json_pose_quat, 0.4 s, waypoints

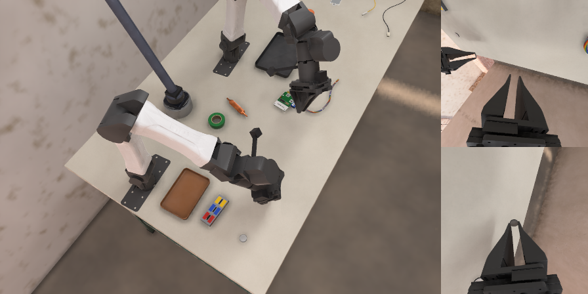R 446 -131 891, 50 37 -78, 69 37 62, 15. L 424 70 942, 38 -49 -78, 42 85 -33, 15. Camera 576 -534 1763, -32 40 -86, 87 48 -10
{"right": {"position": [0.446, -0.131, 0.891], "rotation": [0.132, 0.473, 0.816, 0.305], "gripper": 0.015}, "left": {"position": [0.424, 0.070, 0.942], "rotation": [0.244, 0.165, 0.930, -0.221], "gripper": 0.015}}

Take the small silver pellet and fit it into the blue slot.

{"right": {"position": [0.424, -0.122, 0.909], "rotation": [0.106, 0.537, 0.734, 0.402], "gripper": 0.014}, "left": {"position": [0.409, 0.009, 0.952], "rotation": [0.279, 0.208, 0.892, -0.287]}}
